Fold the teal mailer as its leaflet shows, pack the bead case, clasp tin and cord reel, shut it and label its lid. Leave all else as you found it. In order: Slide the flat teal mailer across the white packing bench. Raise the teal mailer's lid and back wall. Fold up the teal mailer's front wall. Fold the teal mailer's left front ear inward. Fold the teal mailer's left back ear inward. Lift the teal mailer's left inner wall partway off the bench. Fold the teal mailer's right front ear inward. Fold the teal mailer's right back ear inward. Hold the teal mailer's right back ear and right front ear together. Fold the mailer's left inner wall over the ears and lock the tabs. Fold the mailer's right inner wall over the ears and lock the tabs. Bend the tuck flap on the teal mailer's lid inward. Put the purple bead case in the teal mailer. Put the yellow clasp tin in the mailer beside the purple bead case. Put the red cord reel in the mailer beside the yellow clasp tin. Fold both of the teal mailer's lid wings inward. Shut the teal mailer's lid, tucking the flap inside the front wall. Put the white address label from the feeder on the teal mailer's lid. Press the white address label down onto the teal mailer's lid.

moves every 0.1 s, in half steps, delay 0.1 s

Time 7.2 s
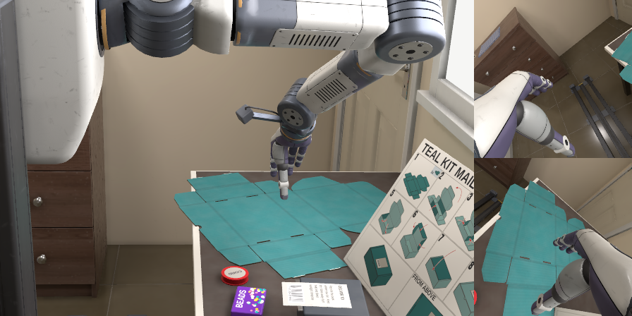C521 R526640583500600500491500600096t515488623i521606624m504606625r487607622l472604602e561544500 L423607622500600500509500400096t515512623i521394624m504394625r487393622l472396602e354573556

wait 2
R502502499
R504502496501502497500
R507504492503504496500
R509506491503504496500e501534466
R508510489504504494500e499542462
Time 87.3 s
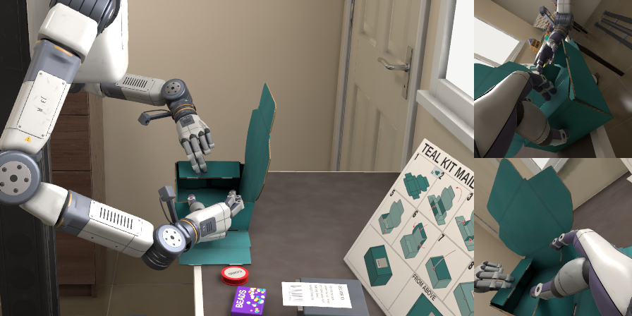C521 R490664612491508599599488510077t524506627i525597626m514599626r490541560l479541554e404626541 L481666664541587473492533594061t515491625i524412626m507417625r490459566l478461560e389625735

R501518497 L501518502519496493500t500492500i500498500m500505500
L502516504517498494500t500498500i500501500m500502500l500500499
L502514504515498495500t500496499i500505500m500503499r500500498l501499498
L502514504513498494500
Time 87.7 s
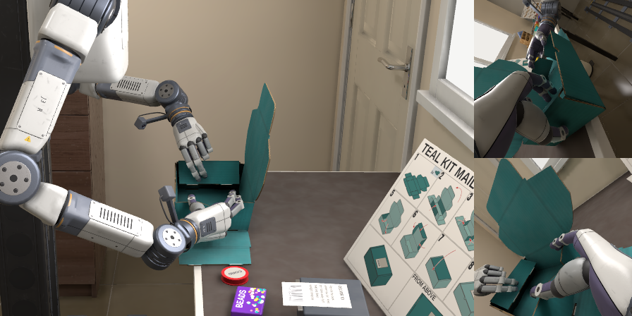C521 R490664612491508599599488510077t524506627i525597626m514599626r490541560l479541554e404626541 L481670665546587486491520598054t515486625i524413626m506420625r490459565l479461559e386625731

R501516497 L500514504511498495500r500500497l500499498
R501514497e503498492 L501514506511500495500
R502510499e503498492 L502514508509500496500l500500499
R502508499500500504500e502498495 L500514509510500497500t500501500i500502500
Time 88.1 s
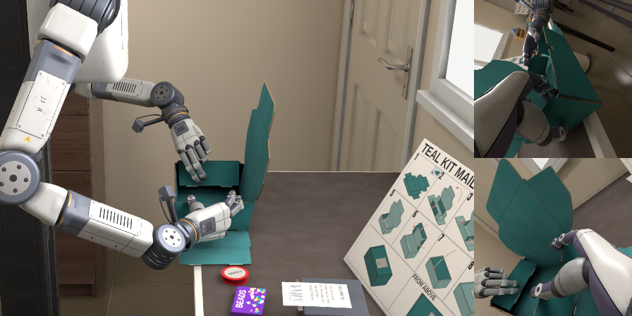C521 R490664612491508599599489510077t524506627i525597626m513600626r490541560l479541554e404625541 L480670666550586491491516598052t515484624i523414625m506420624r490459563l478460557e385625730

R502506499499500503500 L501516511509500500500r500500499l501500499
R503504501 L502516513510500502500
R503502501 L502516513511500504500
R503500501 L503514514
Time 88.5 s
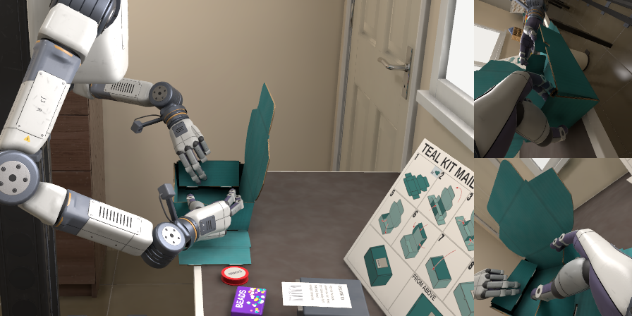C521 R490663611491508599599489510079t521504627i524597626m510599626r490541560l479541554e403625540 L480671667552585494491512599055t515485624i523412625m506418624r490459562l479460556e384625729

L503514514
R504502500500500500500 L503514516
L503514516
hold
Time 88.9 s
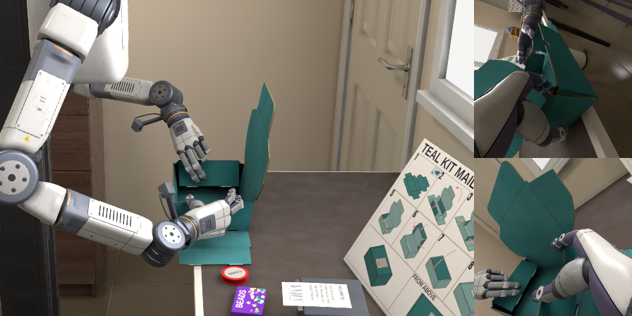C521 R490663611491508599599489510081t520502627i524597626m508599626r490541560l479541554e403625540 L480671668551586495491511599057t515485624i523410625m506416625r490459562l479460556e384625730

R504504503
hold
hold
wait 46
L501512511496500502500
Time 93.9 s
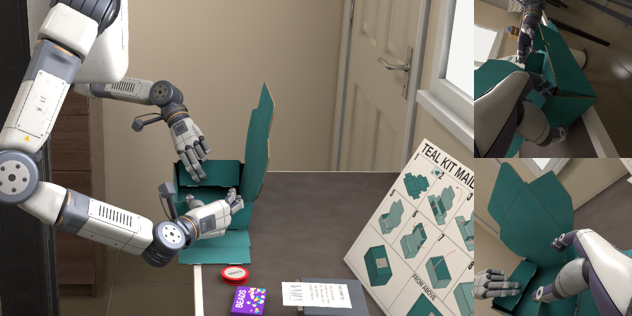C521 R490663611491508599599489510081t520502627i524597626m508599626r490541560l479541554e403625540 L480671668551586495491511599056t515485624i523411625m506416625r490459562l479460556e384625730

L501510511484500499500e502486526
L500508513473500500500e504478540
L500504513469500500500
L501500511466500499500
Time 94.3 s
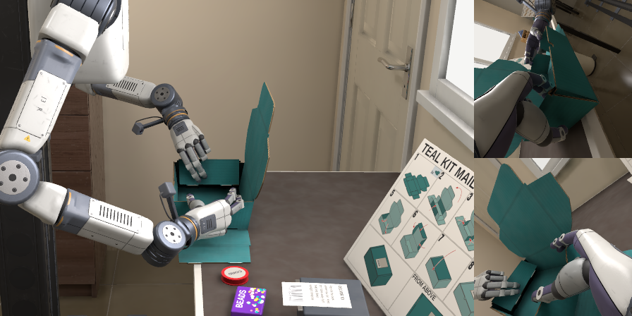C521 R490663612491508599599489510082t519502626i524597626m508599626r490541560l479541554e403625540 L480671669552584483491524597053t515485624i523413625m506419625r490459562l479460556e384622735

L503498510467500496500t500496500i500507500m500507500
L503498510474498497500
L503500505486498498500t500496500i500506500m500506500
Lt500496500i500505500m500506499
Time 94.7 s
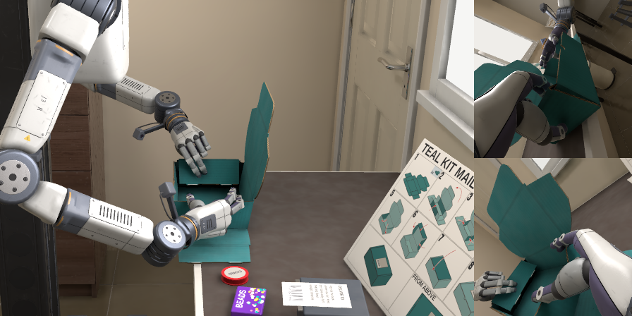C521 R490663612491508599599489510082t519501626i524597626m508599626r490541560l479541554e403625540 L480671670553578467492543590046t515482624i524418625m506423625r490459562l479460556e385619741

Lt500496500i500505500m500507499
Lt500495500i500506500m500507499
Lt500494499i499506499m499508498
Lt500493499i499507499m499509498
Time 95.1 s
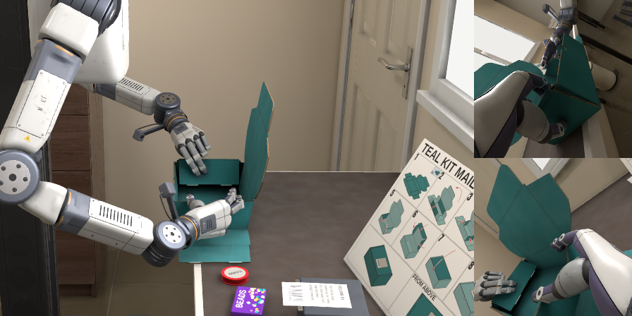C521 R490663612491508599599489510082t520501626i524597626m508599626r490541560l479541554e403625540 L480671670554578467492544589039t515478624i524422626m507426625r490459562l479460556e385619740

Lt501492498i499507499m500510498r500499499l500500499
L502500499505500502500t501491498i500507499
L502500495510500502500t501489498i500507499m500510498
L501502493512500501500t501488497i500507499m499510497r500500499l500500499
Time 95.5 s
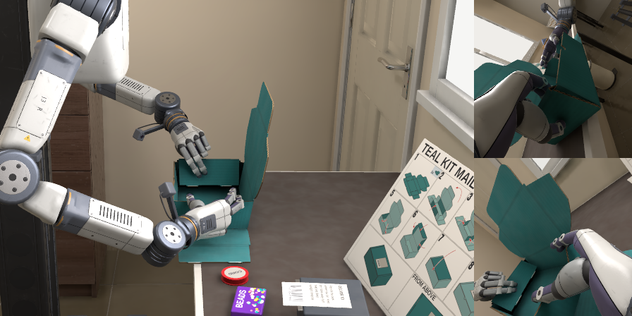C521 R490663612491508599599489510082t519501626i524597626m508599626r490541560l479541554e403625540 L480671670553579468492542590034t515476624i524425625m507429625r490459561l479460555e385619740

L500502491510500502500t501485496i499507499m499510497
L502502490510500502500t501483496r499500499
L501502488510500502500t502481495i500506499m500509498r499499499e509504500
L501504488512500501500t502480495r500499499l500499499
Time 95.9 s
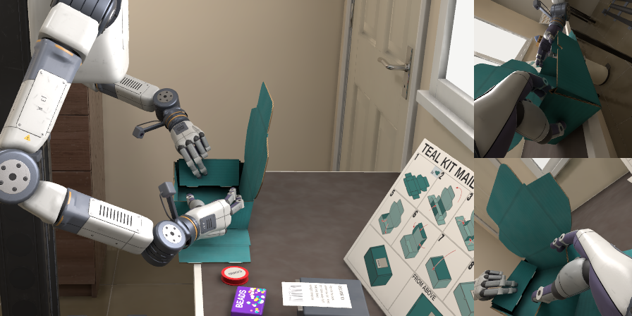C521 R490663612491508599599489510082t519502626i524597626m508599626r490541560l479541554e403625540 L481671668553581475491535593033t515478624i523428625m506432625r490459560l478460554e387619742

L501504488512500501500i500506499m500509498r500499498
L501504488512500501500t501480495r500499498l500499498
L502506486513500503500t500488498i500503500m500505499r500500499l500500499
L503506487513500503500t500497499i500500501m500501500r500500501l500500501
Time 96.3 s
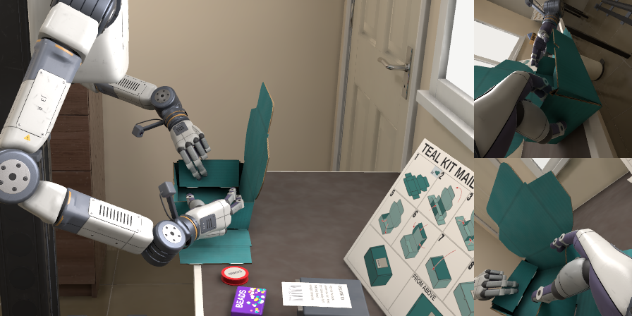C521 R490663612491508599599489510082t520502626i524597626m508599626r490541560l479541554e403625540 L481670667553583480491528596032t516478624i523429624m506433624r490458558l478459553e387620740

L503506487511500504500t500500499i500498500m500498500
L503506487511500504500t500500499i500496500m500496501r500500501
L503506487513500503500t500497500i500499500m500498500
L503504487512500501500t500498500i500498500m500497500
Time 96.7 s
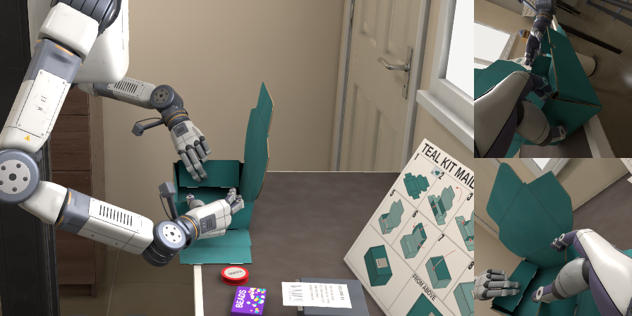C521 R490663612491508599599489510082t520502626i524597626m508599626r490541560l479541554e403625540 L481671665551585488491519598042t515485624i523426625m506430625r490458559l478459554e386624734

L502502490510500502500t500501500i500494500m500492500r500501502l500501501
Li501492500m500492500r500502503l501502503
L502500499500502504500t500497500i501497500m500497500r500501505l501501504
L502496504496502506500t500493500i500504500m500504500r500501504l501501504
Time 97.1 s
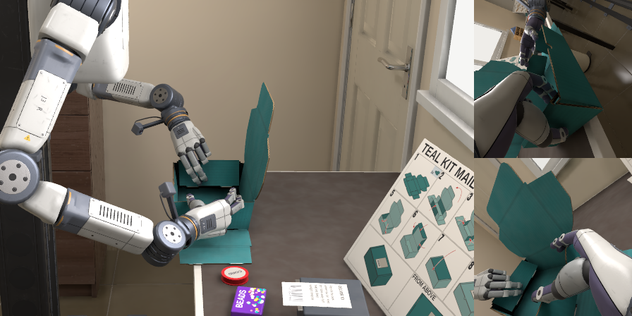C521 R490663612491508599599489510082t520502626i524597626m508599626r490541560l479541554e403625540 L481671664551586492490515598052t515488624i523419625m506423625r490459562l478461556e386625731

L502496508496502506500t501485499i499510500m500509499r500500501l500500501
L500500509498500501500t501475496i499515498m500512497r500500497l500500498
L499506507503500496500t502467492i499517497m500514496l501500497
L497508504506500495500r500500497l501499498
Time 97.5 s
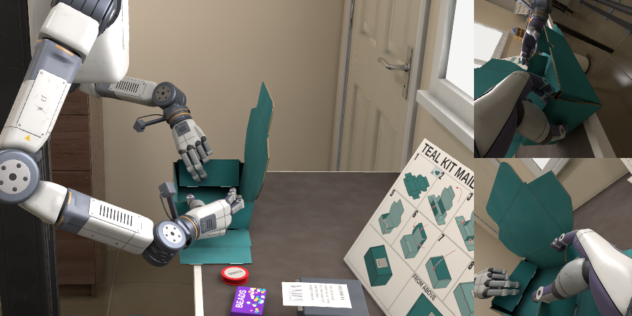C521 R490663612491508599599489510081t520502626i524597626m508599626r490541560l479541554e403625540 L481671666549587490491516598036t516481624i523427625m506431624r490460563l478461557e387624733

L499508503509500496500t502470491i499515497m500513496r500500497l501499498
L500508504510500497500i499516496m500514495l500499498
L499508507509500500500m500515495r500499497l500500498
L500508509l500500498
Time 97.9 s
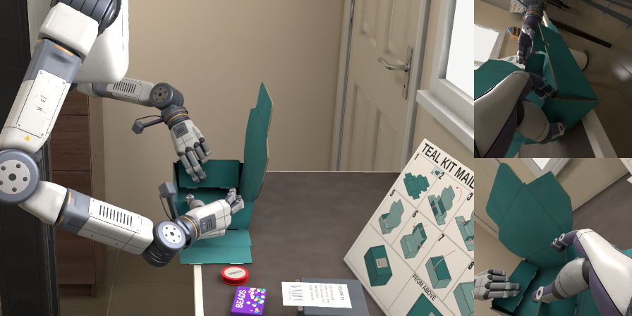C521 R490663611491508599599489510081t520502626i524597626m508599626r490541560l479541554e403625540 L481672667551586494491512599032t516477624i523428625m506431624r490460560l479460554e386624733

L499508512505500502500
L500508513r500499498l500499498
L500508513510500502500
L500510509523500502500
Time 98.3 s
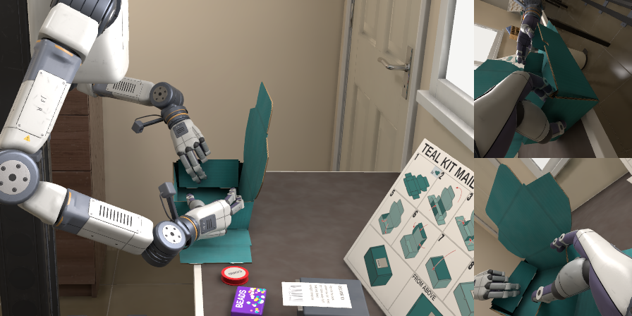C521 R490663611491508599599489510082t520502626i524597626m508599626r490541560l479541554e403625540 L480672668551586495491511599032t516476624i524428625m506431624r490458557l478459552e386624733

L500512504531500505500r499499499l500499499
L500512504526498503500
Lt501471490i499514497m499513496
hold
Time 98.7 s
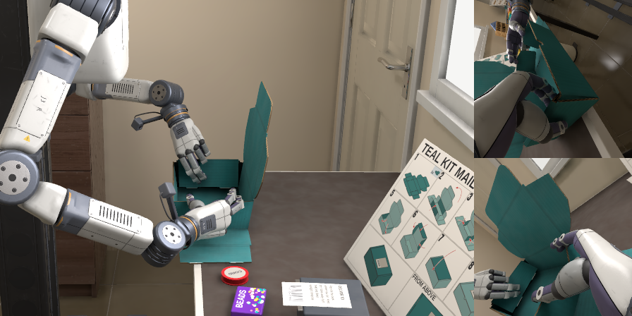C521 R490663611491508599599489510082t520502626i524597626m508599626r490541560l479541554e403625540 L480671668551586506491498600032t518478624i523429624m506433624r490457556l478458551e386627728

L501514511508500503500
hold
hold
hold
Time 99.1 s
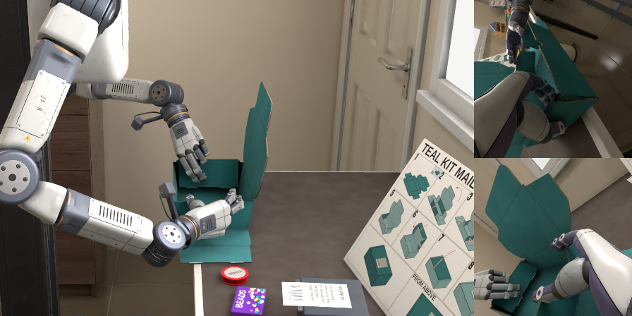C521 R490663611491508599599489510082t520502626i524597626m508599626r490541560l479541554e403625540 L480671668550586506492498600032t517477624i523429624m506433624r490457556l478458551e386627728

hold
L501512511499498503500
L502510513489498501500
L501508515481498498500e496482533
L500506513477498498500e498478537
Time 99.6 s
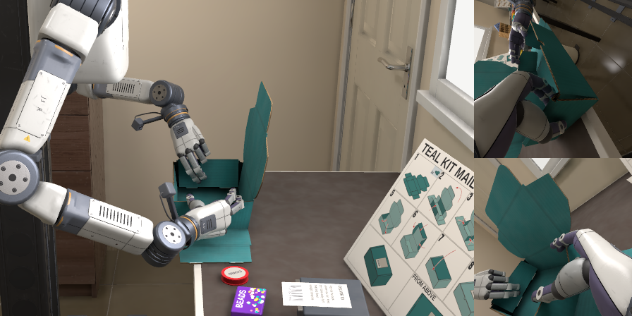C521 R490663611491508599599489510082t520502626i524597626m508599626r490541560l479541554e403625540 L480671668550587501491504600031t517477624i523428625m506432624r490457556l478458551e386625731

L502504513475500499500e505476542
L503502510475500499500t504475492i498516496m500516494e511474546
L502500508474500497500
L502498508472498498500
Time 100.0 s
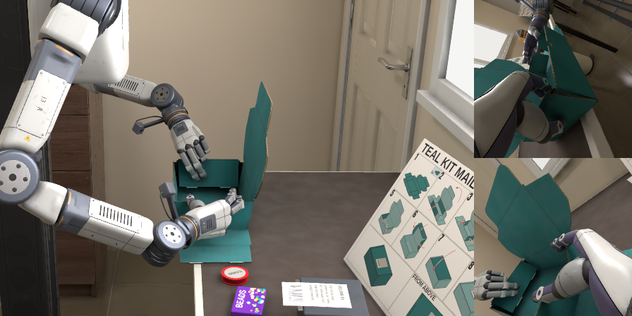C521 R490663612491508599599489510082t520502626i524597626m508599626r490541560l479541554e403625540 L480671669551585486492522597029t515473623i524428625m506431625r490457556l478458551e387621739

L502500508472498498500
L502500508472500498500
L501498506480500496500
L502498504490498498500t506478493m499516493
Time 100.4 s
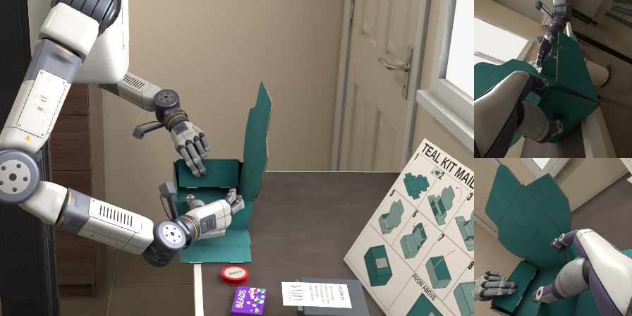C521 R490663612491508599599489510082t520502626i524597626m508599626r490541560l479541554e403625540 L480671670552580470492540591026t515472623i523430625m507432625r490457556l478458551e389616746

hold
hold
L500500496504500500500
L501502493512500501500
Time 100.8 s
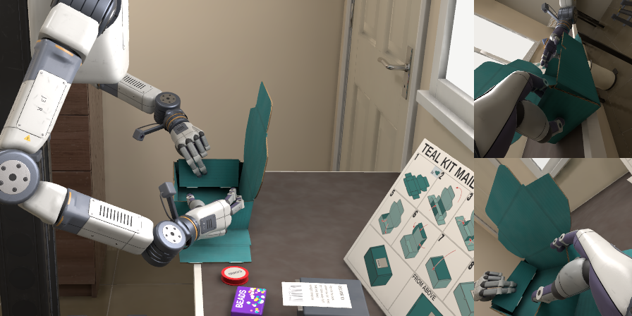C521 R490663612491508599599489510082t520502626i524597626m508599626r490541560l479541554e403625540 L480671670553578467491544590026t515472623i523431625m507432625r490457556l478458551e388617745

L502502490514500502500
L501502488513500503500e516500510
L500504487513500503500t506477492i499510497m499513494e511506499
L502504486514500502500t506479494i500507499m499510496e503512487
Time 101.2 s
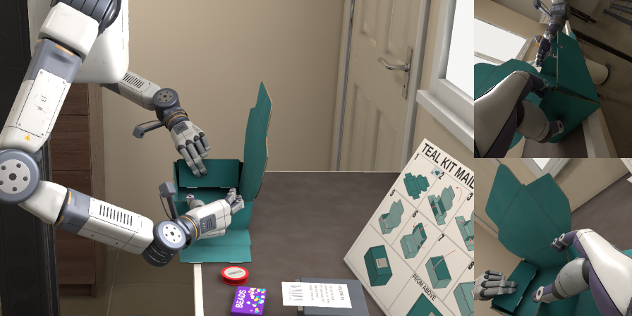C521 R490663612491508599599489510082t520502626i524597626m508599626r490541560l479541554e403625540 L480671670553581474491535593025t516474624i522433624m507435624r490457556l478458551e391616748

L501506484514500502500t506485496i500503499m499506497r500499500
L502506486514500502500t504490498i500502500m500504499
L500508487514500502500t500496499i500501500m500501500r500500499
L500508487515500504500t499500499i500499500m500498500r500501500
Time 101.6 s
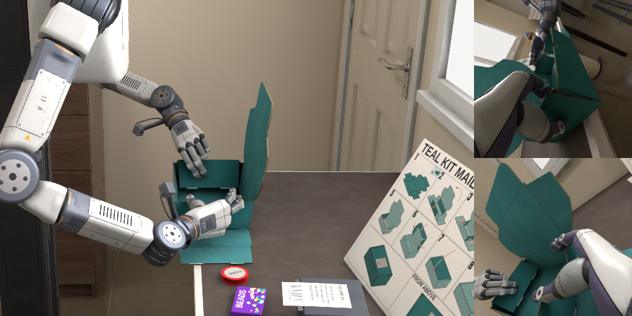C521 R490663612491508599599489510081t520502627i524597626m508599626r490541560l479541554e403625540 L481671668552584484491524597027t518477624i522433624m506436623r490457556l478458551e390619743

L500508487513500505500t499501499i500497500m500496500
L501506488512500505500t500498500i500498500m500497501
L502502495t501498500i500498500m500497501
L500500500502500504500t500497501i501497502m500497502r500502510l501503509
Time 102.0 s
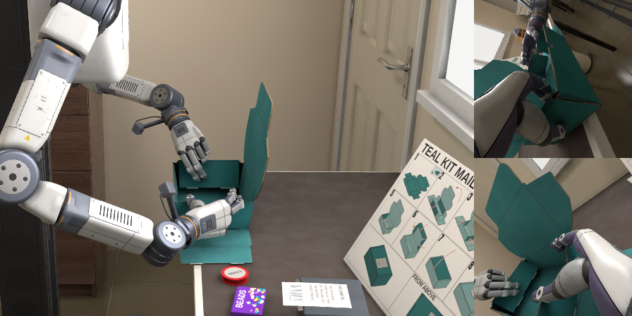C521 R490663612491508599599489510081t520502627i524597626m508599626r490541560l479541554e403625540 L481671666551586491491516598036t515482624i522430624m506433623r490458556l478458551e389622738

L499504503503500501500t500488499i501501501m500502500r500502509l501503508
L500508504505500497500t501479496i500508499m500507498r500500504l501501504
L500508504508500498500t502471492i499515496m500512496r500500497l501499498
L500508504508500498500t503472491i499515496m500511496r500500497
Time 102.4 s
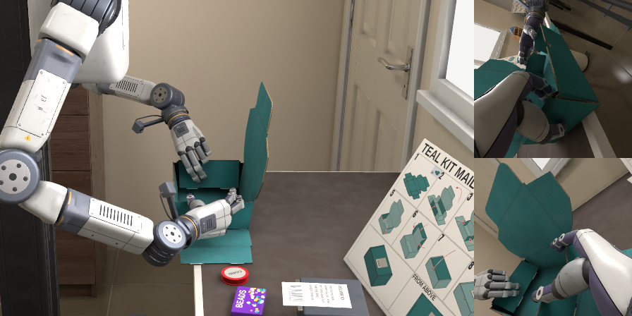C521 R490663612491508599599489510081t520502626i524597626m508599626r490541560l479541554e403625540 L481672667550586493491513599032t515478624i523429625m506433624r490460564l479461558e389622738

L500506504505500502500t504471491i499515496m500513496r500500497l500500498
L500504504503500501500m499513495r500500497l500500498
L499502507503500501500l500500498
L500502509504500500500t504474491i498515495r500499497l500499498
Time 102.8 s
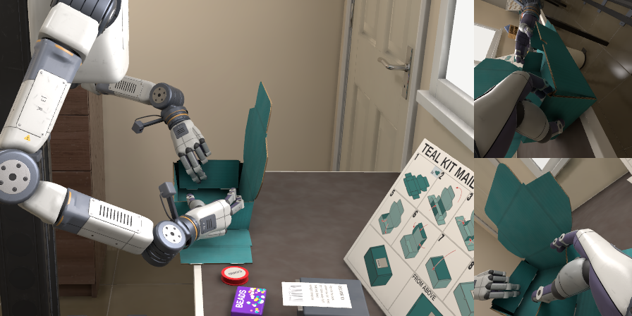C521 R490663612491508599599489510081t520502627i524597626m508599626r490541560l479541554e403624540 L480672668551586496491510599025t515473623i524432625m506435624r490459560l479460555e388623737

L500506504517500503500i498516495l500499498
L503508501529500504500
L501508502524500504500
Lr500499499l500499499
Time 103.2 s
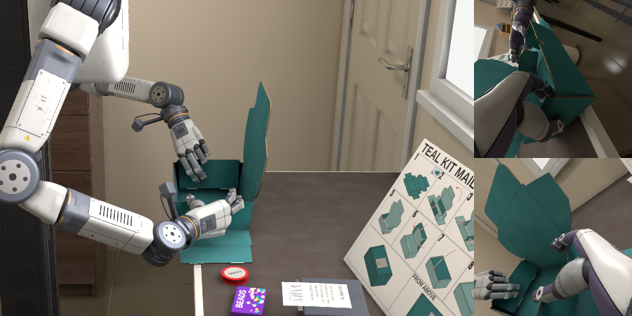C521 R490663612491508599599489510081t520502627i524597626m508599626r490541560l479541554e403625540 L480672668550586504491501600024t516473624i523433625m505436624r490459557l478459552e388625734

L501508506
Lm500511496r500499499
hold
hold
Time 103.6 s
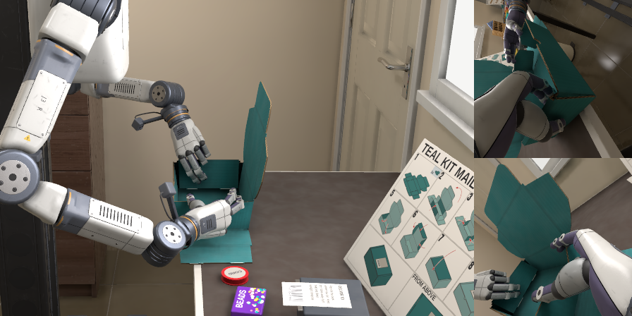C521 R490663612491508599599489510081t520502627i524597626m508599626r490541560l479541554e403625540 L480672668550587507491497600024t516473624i523433625m505436623r490458556l478458551e389626732

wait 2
L499508507498498501500
L500506509488498499500
L500504509479500499500
L501502511475500499500
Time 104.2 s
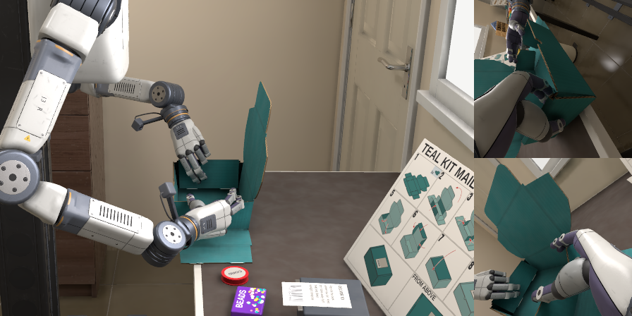C521 R490663611491508599599489510081t520502627i524597626m508599626r490541560l479541554e403625540 L480672669550586502491503600024t515473624i523433625m505436624r490458556l478458551e389623737

L500500509472500498500e506470548
L500498509472500498500
L499496507471500496500
L501496506471500496500
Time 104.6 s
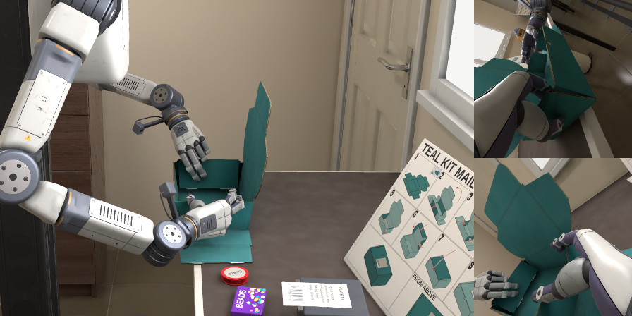C521 R490663612491508599599489510081t520502627i524597626m508599626r490541560l479541554e403625540 L480672669551585487491520598022t515471623i524433625m505435624r490458556l478458551e390619744

Rr499501499l500500499 L501496506470500499500e527470545
L501498506470498499500i497515495m500513495r499499500
L500498504477498498500e490498498
L501496502t506479493m500515494
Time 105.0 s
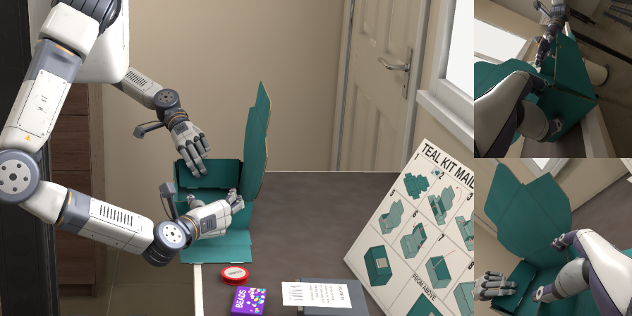C521 R490663612491508599599489510081t520502627i524597626m508599626r490542559l479541554e403625540 L480671670552580471492539592021t513470623i523434625m506434625r490457556l478458551e394613753

hold
L502498499497500499500
hold
hold
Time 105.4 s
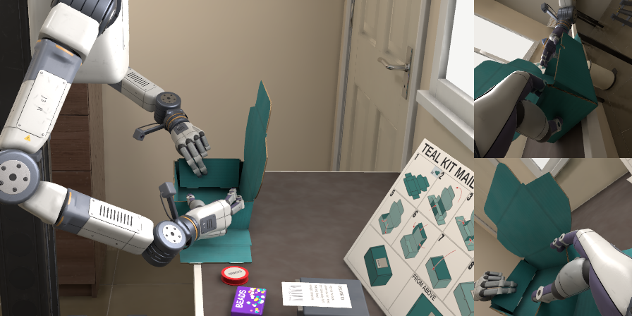C521 R490663612491508599599489510081t520502627i524597626m508599626r490542559l479541553e403625540 L480671670553578467492543590020t513470623i522434625m506434626r489457556l478458551e394613752

L500500496505500502500
L501500493513500503500
L500500491516502501500t508478493m499515493
L501500488513500500500t507480494i499512496m499512494e524496513
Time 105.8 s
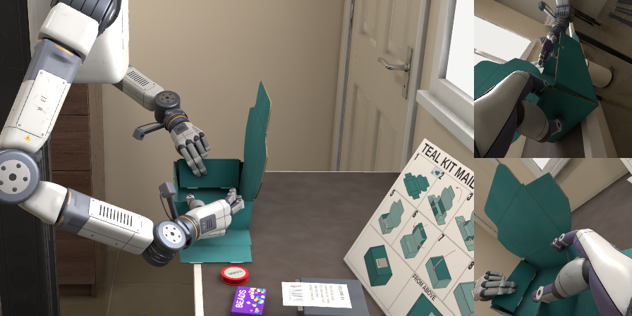C521 R490663612491508599599489510081t520502627i524597626m508599626r490542559l479541553e403625540 L480671670553580471491539592020t514471623i522435624m506436626r489457556l478458551e397612755

L499498485513500500500t506483495i500508497m500508496e505510493
L499500485514500502500t504488497i500505498m500505497e489522477
L502500486514500502500t501495499i500502500m500501500
L502502490517500503500t499500500i499499501m500498501
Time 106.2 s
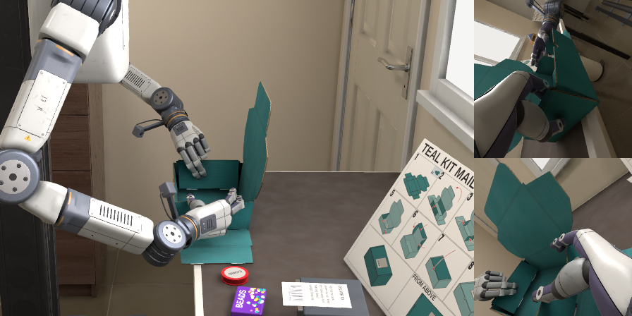C521 R490663612491508599599489510081t520502627i524597626m508599626r490542559l479541553e403625540 L480671668552583480492529595021t516473624i523436624m507437624r489457556l478458551e399613755

L502504490517500503500t499502500i499496501m500496501
L502504490515500504500t499499499i500498500m500498500
L503498492509500505500t499500499i500498500m500497500
L501496493504500507500t500501499i500496500m500493500r500501501l500501501
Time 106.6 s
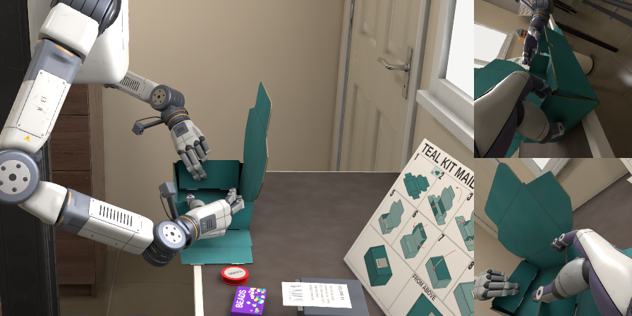C521 R490663612491508599599489510081t520502627i524597626m508599626r490542559l479541553e403625540 L481671667551585489491518598030t515478624i522432625m506434625r489457556l478458551e395618747

Li501493500r500500503l500500503
L500502500503500501500t500498500i502497500m500501500r501503510l501503508
L500504504505500497500t500492500i501504500m500506499r500502508
L498508505509500496500t501483498i500511499m500511498r500501503l501501502
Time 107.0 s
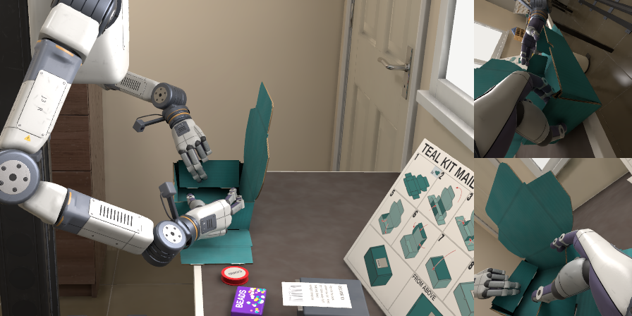C521 R490663612491508599599489510081t520502627i524597626m508599626r490542559l479541553e403625540 L481671666549587491491515598037t515480624i523427625m506430625r490459563l478460557e394620745

L498508505509500496500t502474493i499515497m499513495r500500497l501499498
L498506505508500498500t503471491i499515496m499513495
L501504506t504472491i499515496m499514495r500500497l501499498
L502502508503500501500i498515495m500514494r500500497l500500498
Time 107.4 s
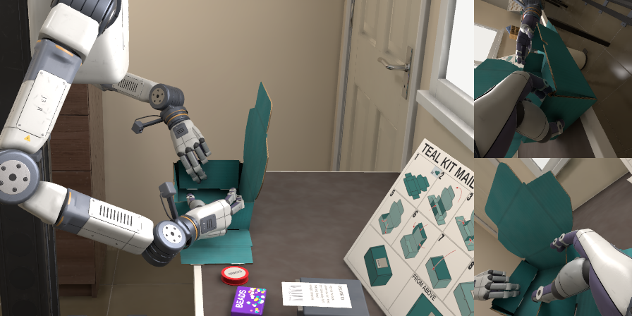C521 R490663612491508599599489510081t520502627i524597626m508599626r490542559l479541553e403625540 L480672668551586496491510599024t514473623i523433625m506435624r490460562l479460556e393620744

L501502511503500501500i498516495m500515494l500500498
L501502511504500500500r500499497l500500498
L501504506516500501500l500499498
L500506500529500504500
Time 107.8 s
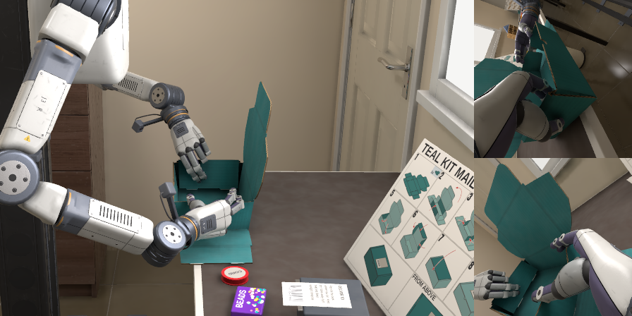C521 R490663611491508599599489510081t520502627i524597626m508599626r490542559l479541553e403625540 L480672669551586497491509599023t515472623i523433625m507435625r490459559l479460554e393620744

L500508500524500504500r500499498l500499498
hold
hold
Lt502473490i499514496m499513495r499499499
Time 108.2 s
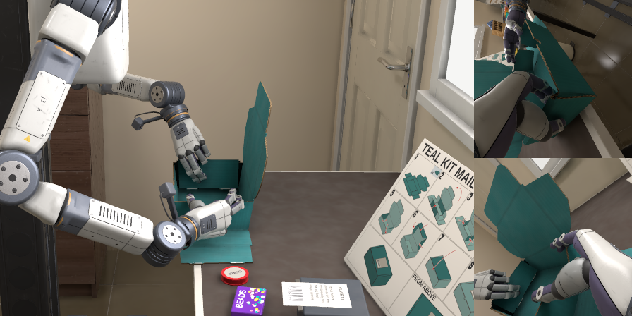C521 R490663611491508599599489510081t520502627i524597626m508599626r490542559l479541553e403625540 L480672668550586508491496600022t516473624i523434624m507437624r490458556l478459551e393624739

hold
hold
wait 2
L501506506498500501500
L500504509487500500500
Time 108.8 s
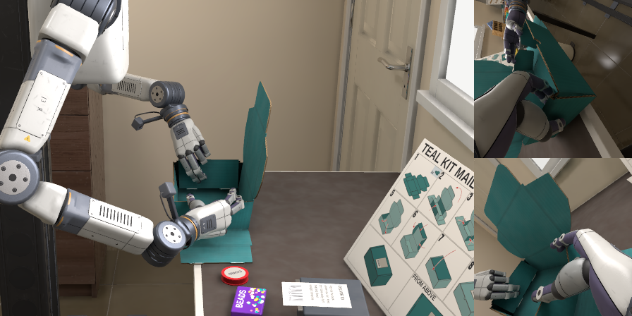C521 R490663611491508599599489510081t520502627i524597626m508599626r490542559l479541553e403625540 L480672669550586506491498600022t516473624i523434625m506437624r490457556l478458551e393623739

L501502511478500500500
L501502511475500499500
L500500509474500497500e510466544
L501498506471500496500t504476491i498516494
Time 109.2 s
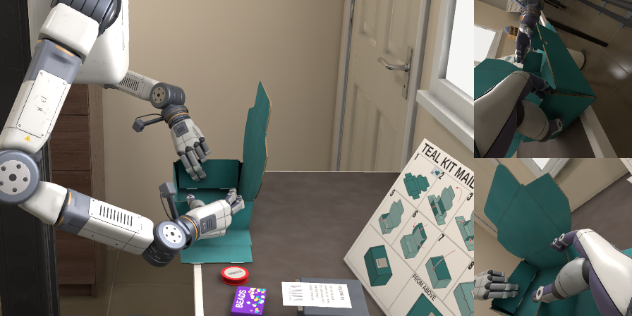C521 R490663612491508599599489510081t520502627i524597626m508599626r490542559l479541553e403625540 L480672669550586493492513599021t515471623i524433625m506436625r490457556l478458551e394619746

L501496506471500496500
L501492502470500497500
L501498506475498499500e557452557
L502500508480498501500e524476526
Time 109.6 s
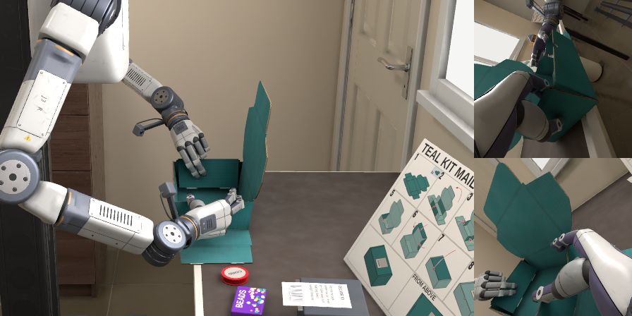C521 R490663612491508599599489510081t520502627i524597626m508599626r490542559l479541553e403625540 L480671669552582476492532594019t514470623i524435624m506436625r490457556l478458551e401610757

L501500506482500500500e480504492
L498494501483500497500t506477492m499515493
L500494500487500497500
hold
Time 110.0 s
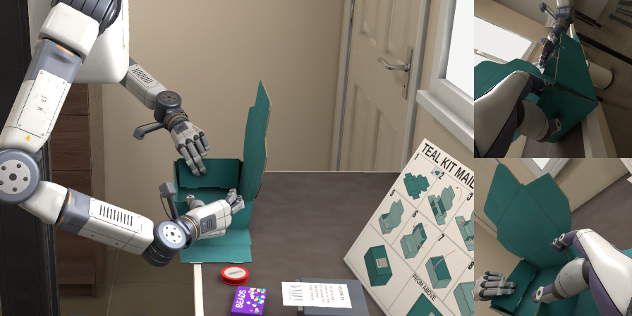C521 R490663612491508599599489510082t520501626i524597626m508599626r490542559l479541553e403625540 L480671671553578468492542590019t513469623i524435624m507435626r490457556l478458551e400609758

hold
Lt508478492m499516492
hold
hold
L501496497
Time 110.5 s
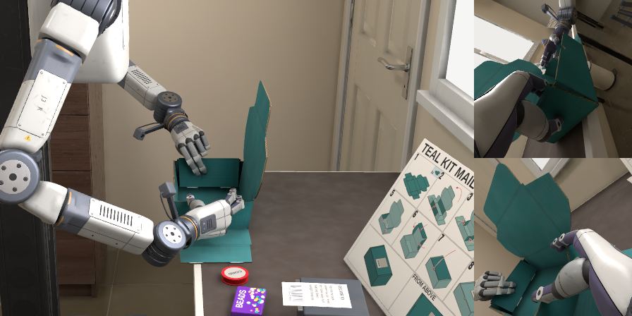C521 R490663612491508599599489510082t520501626i524597626m508599626r490542559l479541553e403625540 L480671671553578467492543590019t514470623i524436624m507436626r490457556l478458551e399610757

hold
hold
Lt509477492
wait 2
L499502494503500501500
